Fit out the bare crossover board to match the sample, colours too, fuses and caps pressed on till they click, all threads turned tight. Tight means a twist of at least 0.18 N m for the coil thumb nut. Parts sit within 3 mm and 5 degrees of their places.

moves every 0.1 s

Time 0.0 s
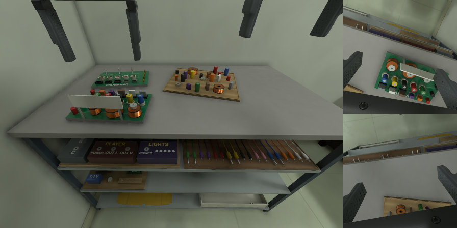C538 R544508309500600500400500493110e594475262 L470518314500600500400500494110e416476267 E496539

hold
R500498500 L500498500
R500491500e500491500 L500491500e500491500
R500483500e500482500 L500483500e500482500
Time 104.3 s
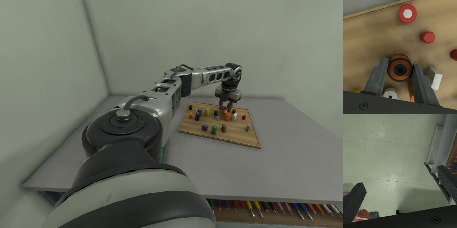C533 R590511204500600500470500595110e556477143 L573594399512598512570500428035e506537352 E572533

L493467501
L482478502500501500500
L465489505500502500500
L449496506499503500500
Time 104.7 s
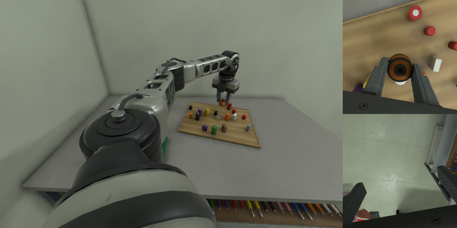C533 R590511204500600500470500595110e556477143 L565581401513598513568500427035e498533354 E572533

L438499507499503500500
L435500508500503500500
L435500507500504500500
L434500507499504501500
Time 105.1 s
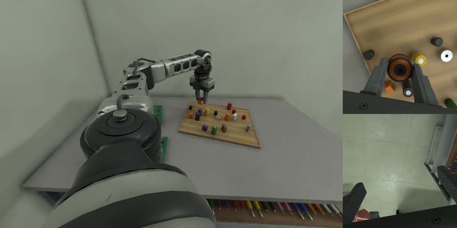C533 R590511204500600500470500595110e556477143 L541581404514598512565500424035e473534354 E572533

L434500508499504501500e453502488
L434500508500504500500e457504485
Re499502501 L434500508500503500500e461504484
L434499508499503500500e465502483
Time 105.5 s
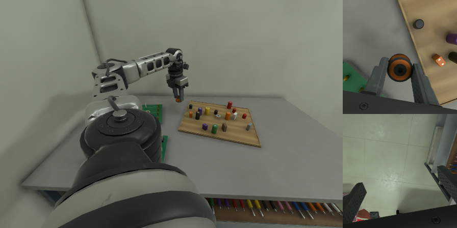C533 R589509204500600500470500595110e556477144 L508580408514598511560500420035e453533348 E572533

L434500508499504500500e470501484
L434500508500504501500e476503483
L437501507500503501500
L441504507500503500500
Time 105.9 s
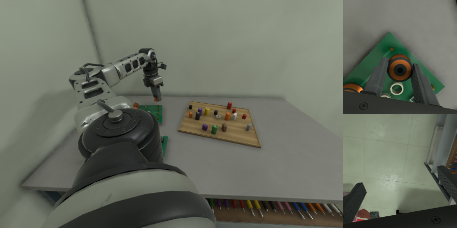C533 R590510204500600500470500595110e556477144 L480581411515598509556500417035e442535341 E572533

L454505505
L472505503500501501500
L488504502500501501500
hold
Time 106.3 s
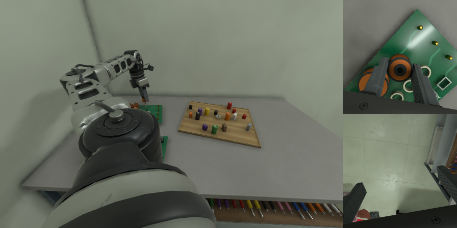C533 R590510204500600500470500595110e556477144 L466583413515599509554500416035e439535339 E572533

L500500500
hold
hold
L500503500
L500507501
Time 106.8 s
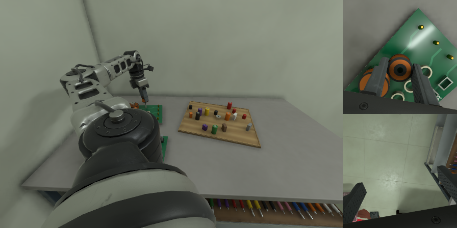C533 R590510204500600500470500595110e556477144 L466584413515599509554500416035e439535339 E572533

L500510501
L500511500
L500508500
L500504500e500505499
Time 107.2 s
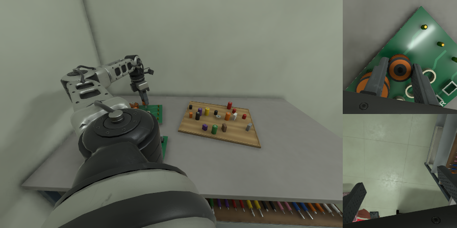C533 R590510204500600500470500595110e556477144 L466588413514599509554500416035e439535339 E572533

hold
hold
hold
L500504500
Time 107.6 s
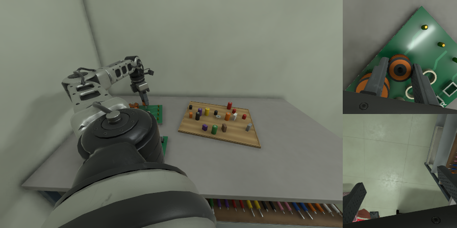C533 R590510204500600500470500595110e556477143 L466589414515599509554500416035e439537339 E572533

L500509500
L500513500
L500513500
L500509500
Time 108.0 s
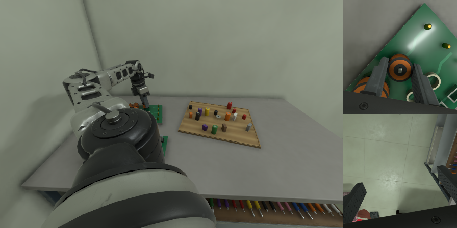C533 R590510204500600500470500595110e556477143 L466594414515599509554500416035e439538339 E572533

L500505500500500500513
hold
hold
hold
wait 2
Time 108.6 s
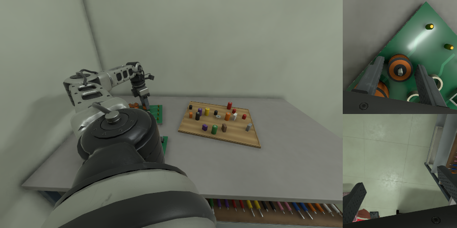C533 R590510204500600500470500595110e556477143 L466595414515599509554500416048e439538339 E572533

L500493499
L500484500
L500475500
L503471500500500500488
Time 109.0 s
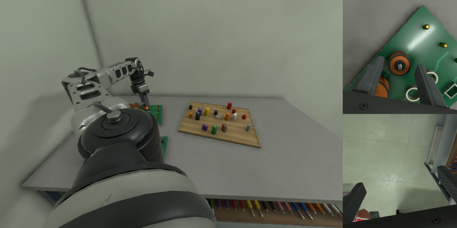C533 R590510204500600500470500595110e556477143 L466589413515599509554500416048e439536339 E572533

L512478498500501501500
L523488496499502501500e506499504
L539496493499503502500e510501508
L552499491499504503500e516500511
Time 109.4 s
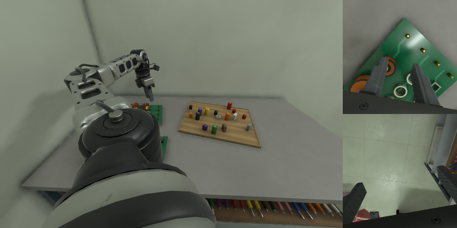C533 R590510204500600500470500595110e556477144 L476582412513599508551500414036e442535341 E572533

L559500489498504503500e521498515
L561500489498504503500e526498516
L560501489498504503500
L560500489498504503500
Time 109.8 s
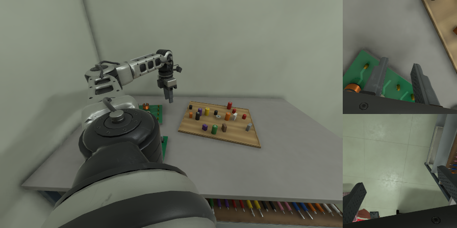C533 R590510204500600500470500595110e556477144 L502582407508600505546500411036e453534347 E572533

L561500488498505503500
L561500489498505503500
L560500489499504503500
L559501489499504503500
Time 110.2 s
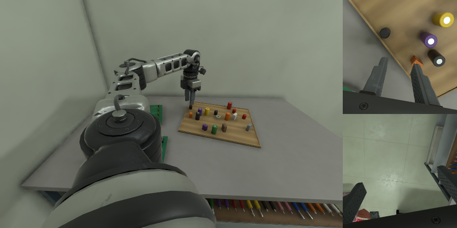C533 R590510204500600500470500595110e556477144 L528582401504600502540500408036e472534354 E572533

L555504490499504503500
L547508492499503502500
Re501500500 L531509495500502501500e529498500
L516507497
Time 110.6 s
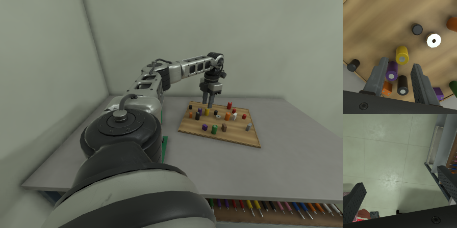C533 R590510204500600500470500595110e556477143 L548585398500600500535500406036e490534355 E572533

L506503499500501500500
hold
hold
hold
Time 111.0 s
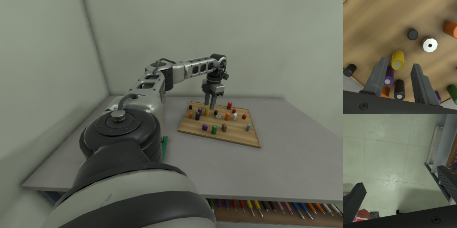C533 R590510204500600500470500595110e556477143 L550586397500600500535500406036e492534355 E572533

L499501500
L498504500
L497509500
L496513500
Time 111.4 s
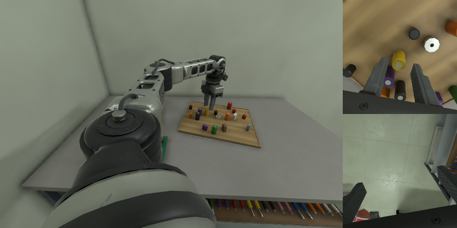C533 R590510204500600500470500595110e556477143 L549588397500600500535500406036e491534355 E572533

L498514500
L499512500
L500507500
L500504501
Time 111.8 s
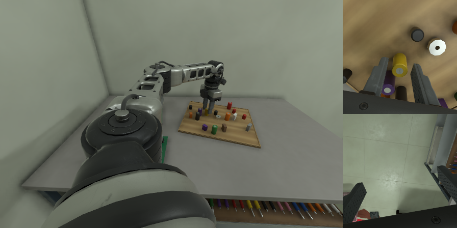C533 R590510204500600500470500595110e556477143 L549593397500600500535500406036e490536355 E572533

hold
L500500500
hold
hold
L500500500500500500464
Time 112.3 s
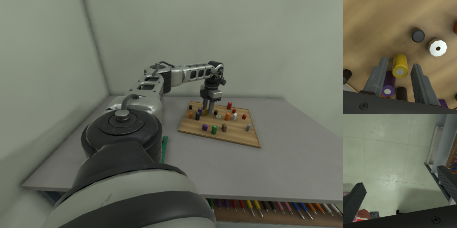C533 R590510204500600500470500595110e556477143 L549593397500600500535500406032e490536355 E572533

hold
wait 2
L500499500
L500492500
L500482500
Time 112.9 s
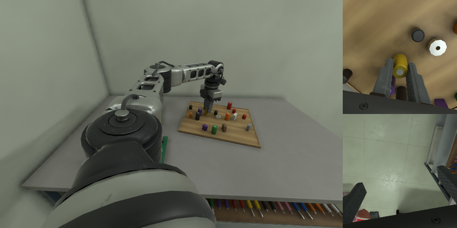C533 R590510204500600500470500595110e556477143 L549592397500600500535500406021e490535355 E572533

L499472500
L498466500
L490472499
L479482499
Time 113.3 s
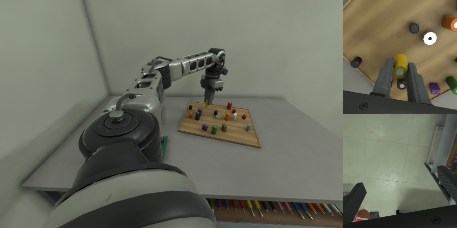C533 R590510204500600500470500595110e556477144 L547579397500600500534500406021e489532355 E572533

L461492500
L447497500
L439500499
L436500498
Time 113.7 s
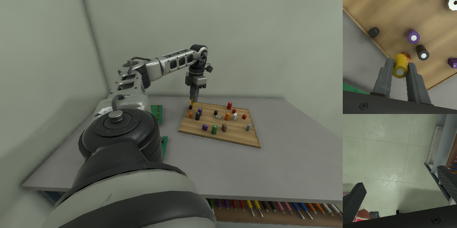C533 R590510204500600500470500595110e556477143 L526577397500600500535500406021e469533353 E572533

L436500499
L436500499e455505481
Re499502501 L436500499e459507479
L436500499e463505478
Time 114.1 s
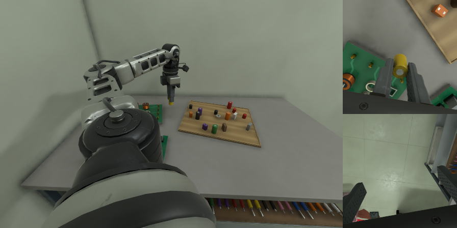C533 R590510204500600500470500595110e556477144 L501576397500600500534500406021e449534345 E572533

L436500499e466504476
L436501498e468501475
L436501499e472494476
L436499500
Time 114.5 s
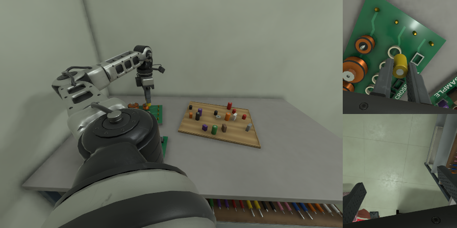C533 R590511204500600500470500595110e556477143 L469578397500600500535500406021e434535335 E572533

L437499499
L440501499
L451505499e490501488
L465508499e494504492
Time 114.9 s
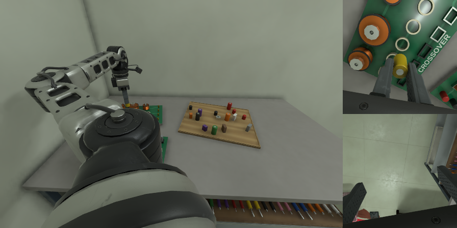C533 R590511204500600500470500595110e556477143 L444578397501600500535500406021e428534327 E572533

L481509500
L493507500
L499505500
L500502500
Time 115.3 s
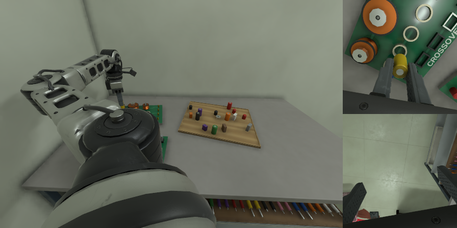C533 R590510204500600500470500595110e556477143 L439581397500600500534500406021e426535326 E572533

hold
hold
L501504500
L501509501
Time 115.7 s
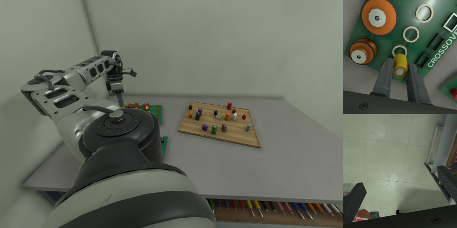C533 R590510204500600500470500595110e556477143 L439583397500600500535500406021e426535326 E572533

L500515501
L500520500
L500519500
L500515500
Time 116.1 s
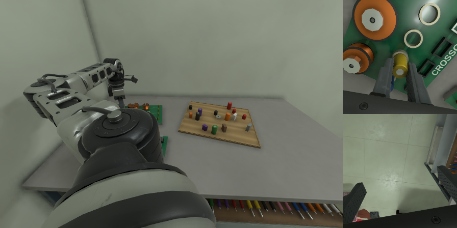C533 R590510204500600500470500595110e556477143 L439590397500600500535500406021e426537326 E572533

L500509500
L500504500
L500501500
hold
hold
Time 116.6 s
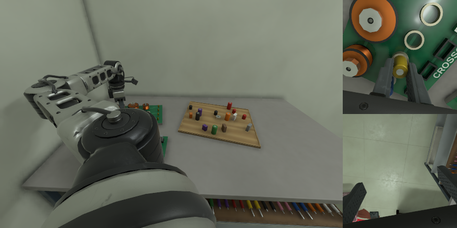C533 R590510204500600500470500595110e556477144 L439592397500600500535500406021e426538326 E572533

L500501500500500500513
hold
hold
hold
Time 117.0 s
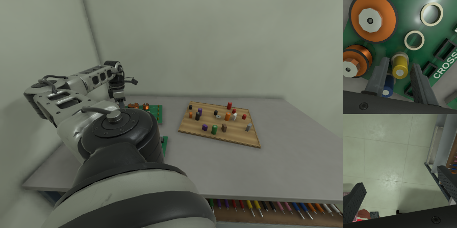C533 R590510204500600500470500595110e556477143 L439592397500600500535500406034e426538325 E572533

L500496500
L500488500
L501481500e501498502
L504478500499499500500e502497502
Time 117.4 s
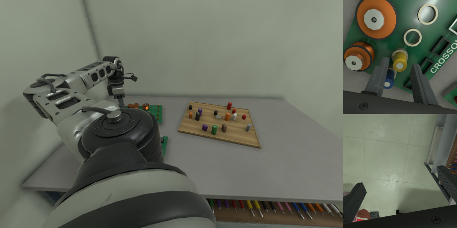C533 R590511204500600500470500595110e556477143 L439586397500600500535500406034e426537326 E572533

L514482499500494500504
L529490498500487500500
L544497498500481500500
L556500498500477500500
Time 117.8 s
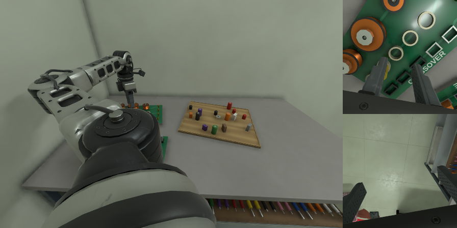C533 R590510204500600500470500595110e556477143 L454582396500600500554500416038e428535328 E572533

L563500497500474500500e516503518
L564500496500473500500e519504520
L564500497500473499500e522501521
L564500497500473499500e527498524
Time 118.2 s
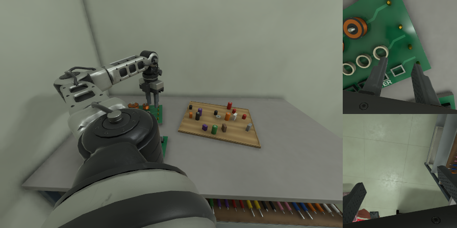C533 R590510204500600500470500595110e556477144 L479582394500600500580500440038e436536336 E572533

L565500496500473500500e531498524
L564501496500472500500e535497525
L564500497500472499500e538497523
L564500497500473499500
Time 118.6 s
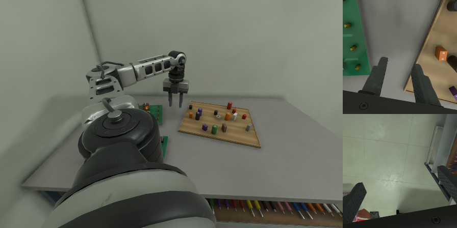C533 R590510204500600500470500595110e556477143 L510582392500600500598500482038e452535347 E572533

L564500497500473500500
L564500497500473500500
L564500497500473499500
L564500497501473499500
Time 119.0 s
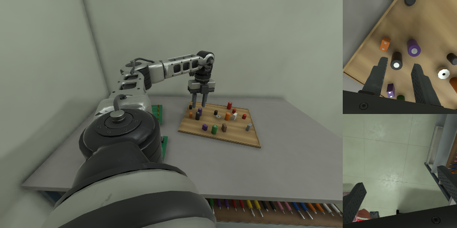C533 R590510204500600500470500595110e556477144 L538582391500600499597500522038e474533354 E572533

L561502497501474500500e555497503
L556506497500476500500e553497499
L543508498500482499500e541498497
L525508499501490500500
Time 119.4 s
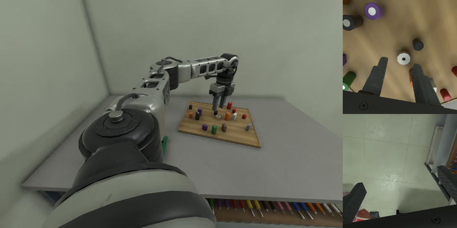C533 R590510204500600500470500595110e556477144 L560585389500600499586501551038e496532354 E572533

L511505500501495500500
hold
hold
hold
